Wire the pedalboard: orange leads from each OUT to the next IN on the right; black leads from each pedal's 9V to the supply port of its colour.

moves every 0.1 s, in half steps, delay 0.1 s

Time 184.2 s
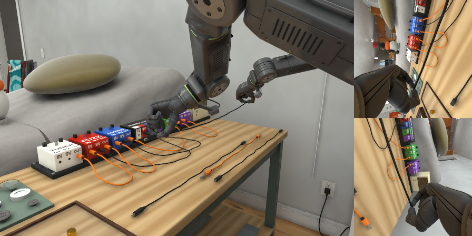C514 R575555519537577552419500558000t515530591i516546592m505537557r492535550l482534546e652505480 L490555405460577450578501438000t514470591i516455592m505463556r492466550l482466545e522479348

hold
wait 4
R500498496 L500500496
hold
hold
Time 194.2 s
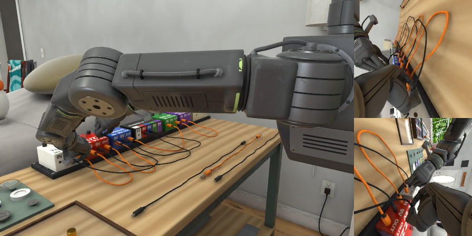C514 R439571459449577539440500420000t514530590i516546592m505537557r492535550l482534545e547524466 L424586437453581536439500421000t516470591i516455592m505462555r491465549l482466544e475515358

L483498511
L487500507e505524514
L487498507e503528510
R502500500 L492498503e502516502
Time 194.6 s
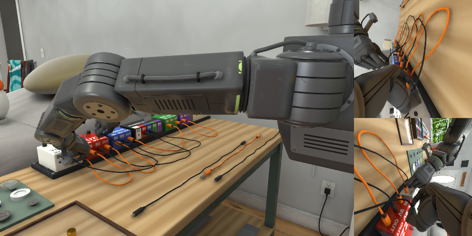C514 R440571459448577539440500420000t514530590i516546592m505537557r492535550l482534545e547524466 L423586438454581537438500421000t516470590i516454591m505462555r491465549l482466544e475518359

L500498498e499504488
L506498494
L509498493
L511496493
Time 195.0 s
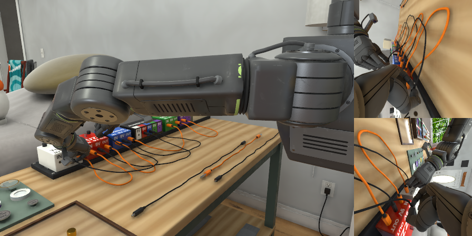C514 R439572459449577539440500420000t514530590i516546592m505537557r492535550l482534545e547524466 L423586438453581536439500421000t515470590i516454592m505462555r491465549l482466544e475519357

hold
Lt500496499i501505498
Lm500500501
Lt501495498i501505497
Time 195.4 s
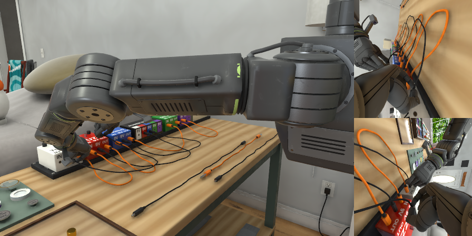C514 R439572459449577539440500420000t514530590i516546592m505537557r492535550l482534545e547523466 L423586437453581536439500421000t514470591i515454593m505462555r491465549l482466544e474517355

Li501506496
Lm500500499
L506498498t501497498i501503497m500501501r500500501l501500501
L506498496t501501499i500497499m500501504r500501504l501501503
L508494497t500504499i499493499m500501506l501502504
R508496503 L508490497t501505500i499492500l500501505
R523498518 L510476497502500502500i499494500m500500504r500500502
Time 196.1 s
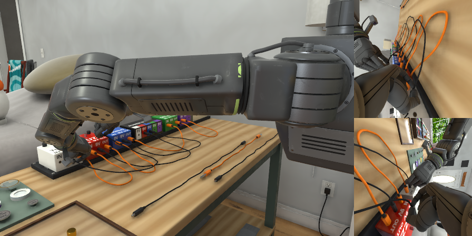C514 R439572459449577539440500420000t514530590i516546592m505537557r492535550l482534545e547523466 L424586437453581536439500421000t514471590i516452592m505464558r492466552l482467547e474517355

R541500537 L514464499r500500502
R563502561e551488572 L520454506502500504500t500501500
R580504578e568490586 L527454514502498504500r500500502
R589508589e579496586 L532460525
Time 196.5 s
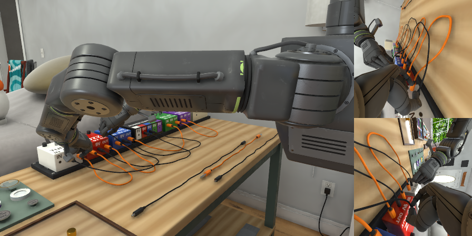C514 R444572464449577539440500420000t514530590i516546592m505537557r492535550l482534545e552522473 L425581437452580537439500421007t515475591i515446592m505464562r492466554l482467550e474513352

R593514592e586506581 L537466535502498502500
R593518592t500504498i500496498e583512571 L546468554502500502500
R589522591e582518561 L555472570502500502500
R580528582t501505498i501495498m500500499r500501499l500500499e573528546 L563476587502500502500
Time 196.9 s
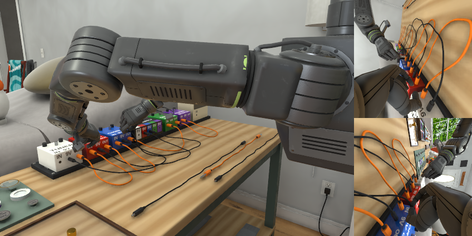C514 R458574478448576539440500420000t514530590i516546592m505537557r492535550l482534545e565522487 L431575442451579537440500420007t515475590i515446592m505464562r492466555l482467550e474507353

R567532571i501495497r500501498e560530533 L566482599502500502500
R552534554t501504499i501496498 L568486606502500502500
R537536541i500497498r500499500 L568490608502500502500
R524532528m500500501r500499501l500500501 L564492601
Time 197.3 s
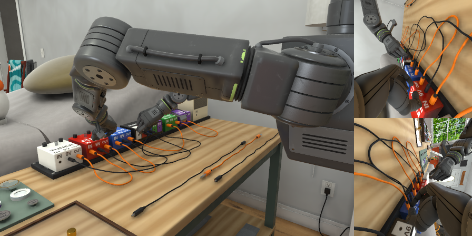C514 R470579491448577538440500420000t514530591i516546592m505537556r492535549l482534545e577525494 L441572457450578538440500420007t515475590i515446592m505464562r492466555l482467550e477503364

R513528517 L557494591504500502500
R507520509t500503498r500500501 L545496570
R504516502 L532498549
L520498526
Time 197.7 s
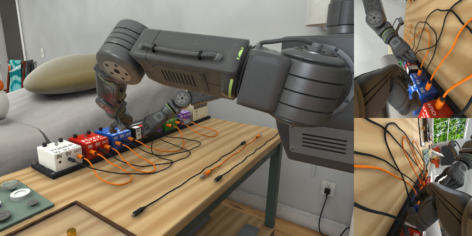C514 R472584495448577538440500420000t515530591i516546592m505537556r492534550l482534545e579529494 L449572471449577538440500420007t515475590i515446592m505464562r492466555l482467550e482503377

R500502498
hold
hold
hold
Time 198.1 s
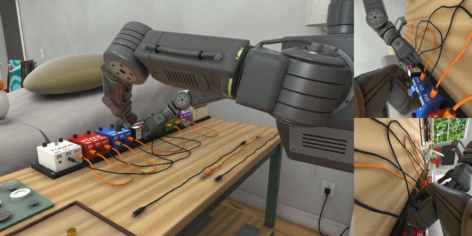C514 R473585495448577538440500420000t514530591i516546592m505537556r492535550l482534546e579530494 L452571476449577539440500420007t515475590i515446592m505464562r492466555l482467550e484503380

hold
hold
R500498494 L500498496
R498498494
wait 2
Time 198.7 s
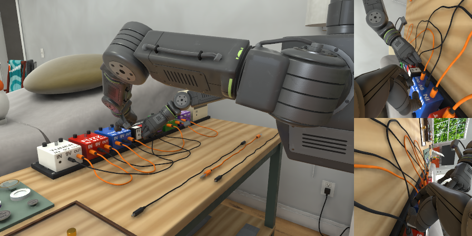C514 R472585495449577538440500420000t514530591i516546592m505537556r492535550l482534546e579530494 L452571476449577539440500420007t515475590i515446592m505464562r492466555l482467550e484504380

hold
R500498500498500498500
R498498502496500496500
R498498504494500496500
R498498504496500496500
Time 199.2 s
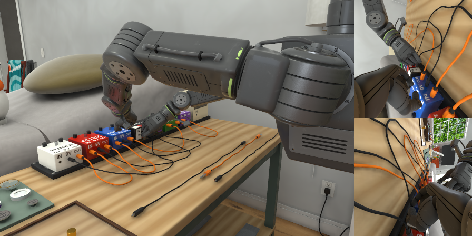C514 R472585495449577538440500420000t514530591i516546592m505537556r492535550l482534546e578531493 L452571476449577539440500420007t515475590i515446592m505464562r492466555l482467550e484504379

R496498504
R494498504
R492498505
R492498505
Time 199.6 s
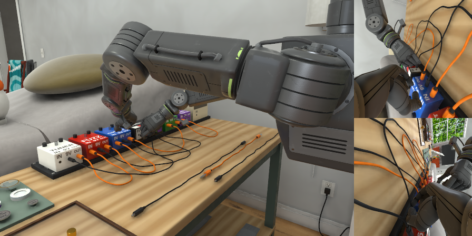C514 R471586496451579536440500420000t514530591i516546592m505537556r492535550l482534546e576531492 L452571476449577539440500420007t515475590i515446592m505464562r492466555l482467550e484504379

R492498505
R492496505500500500500
hold
hold
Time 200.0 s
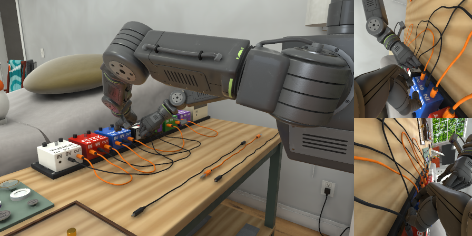C514 R470586497451579536440500420000t515530591i516546592m505537556r492535550l482534546e575532491 L452571476449576539440500420007t515475590i515446592m505464562r492466555l482467550e484504379

Rt500504498i501496498
Rt500505498i501495498
Rm500500499r500501499l501500499
Rt500506498
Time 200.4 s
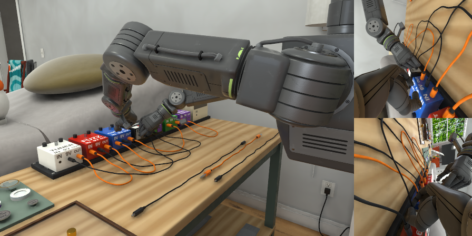C514 R469585497451579536440500420000t515530590i516546592m505537557r492535550l482534546e574532491 L452571476449576539440500420007t515475590i515446592m505464562r492466555l482467550e484504380

R498500502i501495497m500501498r500501498
R496500504
R491500507
R489500509 L500500498
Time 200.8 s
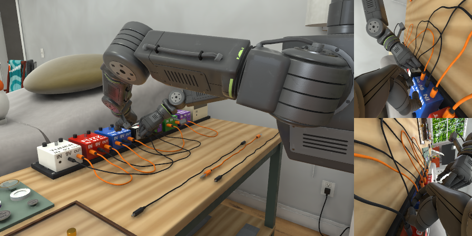C514 R469585498451579536440500420000t516530591i516546592m505538555r492536549l482534545e574533491 L452571476449576539440500420007t515475590i515446592m505464562r492466555l482467550e484504380

R487500511
R487500511
R489498511
R491498511
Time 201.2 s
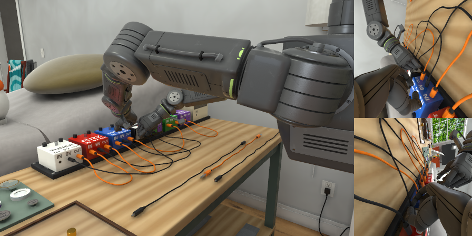C514 R468586498451580536441500420000t516530590i516546591m505538555r492536549l482534544e572533489 L452571476449576539440500420007t515475590i515446592m505464562r492466555l482467550e484504380

R495498508
R502498500
R508498497
R511498493
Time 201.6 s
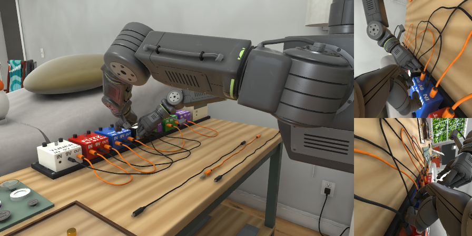C514 R468586499451579536440500420000t516530590i516546591m505538555r492536549l482534544e572534489 L452571476449577539440500420007t515475590i515446592m505464562r492466555l482467550e484504380

R511498493
R509496493t499504498i500495498
Rt500503498i500496498m500499501
Rr500499501l500500501
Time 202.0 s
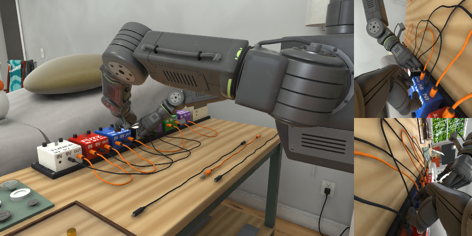C514 R469586498451579536440500420000t514531591i516546592m505538555r492536549l482534544e574533490 L452572476449577539440500420007t515475590i515446592m505464562r492466555l482467550e484504379

Rm500499502
hold
Ri501495498r500500501
R504498496t500502499i500498498m500500502r500500502l500500501 L502498496
Rt500498500i500503499m500499503r500500503 L504498496
R506494494t500495500i499507499m500499504r500500503l501498503 L506496494
R506490494i499507500r500500503 L506494494
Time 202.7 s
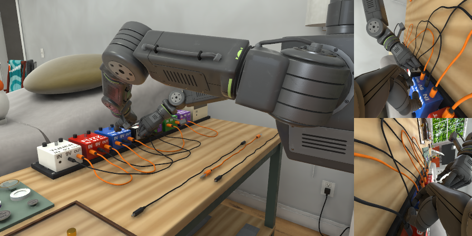C514 R469586498451579536440500420000t514531590i515547592m505536558r492535551l482534546e574533491 L452572476449577539440500420007t515475590i515446592m505464562r492466555l482467550e484503379

R506480496t500496500m500500502l500499503e502486504 L504496494510500505500
R506470500m500501502r500500502e504478506 L503498492519498510500
R512460503500508500500 L503500484525490512500
R518454503502518500500r500499501l500500501 L504496478527480510500
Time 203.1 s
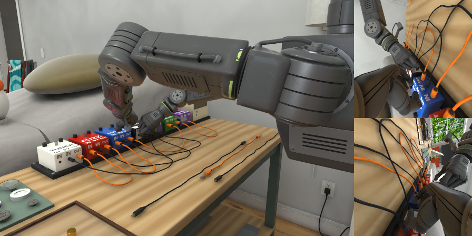C514 R470583498451579536440500420006t514526590i515553592m505536561r492535554l482532549e575531492 L453571476447574542440502420007t515475590i515446592m505464562r492466555l482467550e482504377

R526458504502530498500 L504494474522468506500
R528464506502538500500 L504494474518460501500
R531472508500542500500 L504494472512454497500
R533476509500542500500 L502496468509452493500
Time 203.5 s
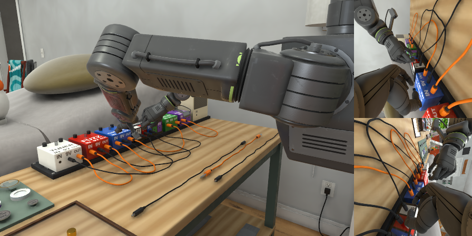C514 R474576499458579545428501431007t514525590i515554592m505536562r492534555l482532550e579521495 L453570472437566541455512412007t515475590i515446592m505464562r492466555l482467550e479505370

R537482511500544500500e517462507 L501498464505452492500e506478506
R539482513500544500500e521484510 L499498462503450490500e502490500
R543484517500546502500e525500510 L499500460501450490500e497504492
R544486522502546502500 L497500456499450490500e493516487
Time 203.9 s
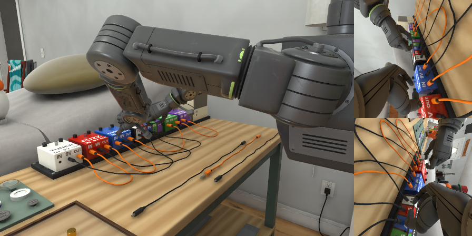C514 R480573502470579554413501450007t514525590i515554592m505536562r492534555l482532550e582513497 L453570466431568525482517403007t515475590i515446592m505464562r492466555l482467550e479502370

R548490524502546500500 L498502452495452490500e493518489
R552492526502546500500 L496502448495452490500
R556494528502544500500 L496504444493452489500
R560496531502544500500 L495504441493452489500
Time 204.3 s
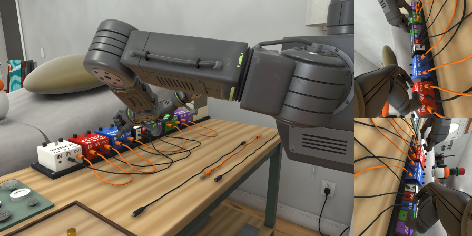C514 R488572506485578560403501474007t514525590i515554592m505536562r492534555l482532550e587514499 L452571457431572504510515402007t515475590i515446592m505464562r492466555l482467550e478504367

R564500533502544500500 L495504439491452489500
R567502535502544500500 L495504435491452491500
R573506536502544500500 L493506429491452491500
R575506538502544500500 L494508425490452493500e500494498
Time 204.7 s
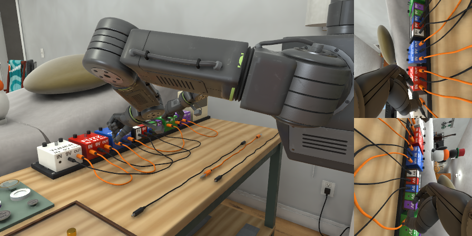C514 R498572511498578563400501496007t514525590i515554592m505536562r492534555l482532550e593516501 L451572448436576486533510406007t515475590i515446592m505464562r492466555l482467550e478503367

R581508540502544500500 L492510421492452493500e502490500
R585510545502544498500 L492512417492450493500e502488500
R589514545502544498500 L491514413492450495500e499494492
R593514547502544498500 L489514409492450495500e500488494
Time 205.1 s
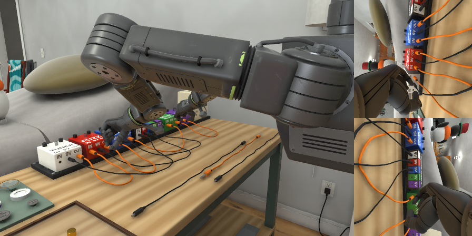C514 R513574519515577562403500523007t514525590i515554592m505536562r492534555l482532550e599517502 L450574433448577464561504420007t515475590i515446592m505464562r492466555l482467550e478502366

R591514545502540500500 L491516409494454498500e501486492
R585512543502536500500 L490514417496458498500e504478496
R568510533502528500500 L493510433498468500500e504480498
R550508524502522498500 L496506452498476500500e504484500
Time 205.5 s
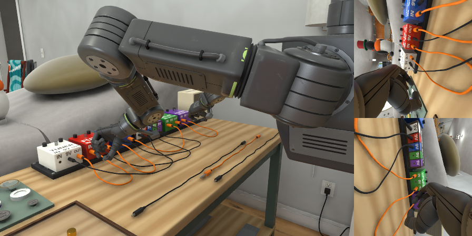C514 R528576526528577557410500544007t514525590i515554592m505536562r492534555l482532550e607518503 L449577419460577450579500438007t515475590i515446592m505464562r492466555l482467550e478499364

R529504512 L496504470e504490504
R514502505
R504500500500502500500 L500500494500498500500
hold
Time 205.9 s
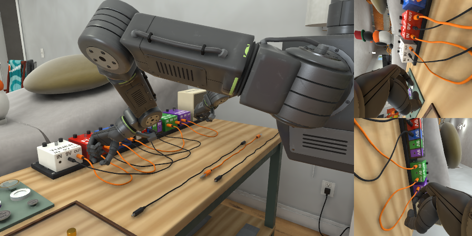C514 R533577529533576556414500551007t514525590i515554592m505536562r492534555l482532550e610519503 L448577414464576446583500445007t515475590i515446592m505464562r492466555l482467550e479497364

hold
L500498498
hold
hold
L498500498
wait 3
B499500500
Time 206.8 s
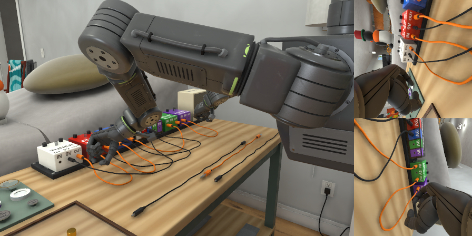C514 R533577529533577555414500551007t514525590i515554592m505536562r492534555l482532550e610519503 L448577414465576446583500445007t515475590i515446592m505464562r492466555l482467550e479497364

B492500500
B478500500
B462500500
B450500499
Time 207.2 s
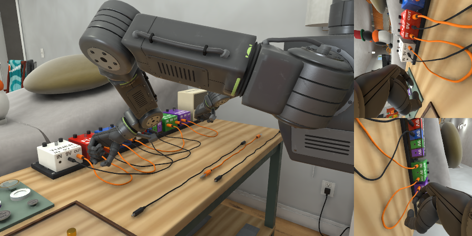C514 R535578527533577555414501551007t514525590i515554592m505536562r492534555l482532550e613519501 L450578412465576446583499445007t515475590i515446592m505464562r492466555l482467550e482497361

B442500499
B439500499
B442500500
B450500500
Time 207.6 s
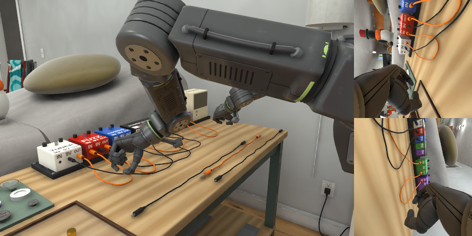C514 R555577513533576555414500551007t514525590i515554592m505536562r492534555l482532550e632519487 L470577398464576446583500445007t515475590i515446592m505464562r492466555l482467550e500497348

B462500500
B477500500
hold
hold
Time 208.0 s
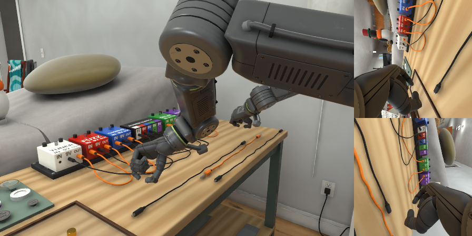C514 R568577503533576555414500551007t514525590i515554592m505536562r492534555l482532550e645519477 L482577388464576446583500445007t515475590i515446592m505464562r492466555l482467550e513497338

hold
hold
hold
hold
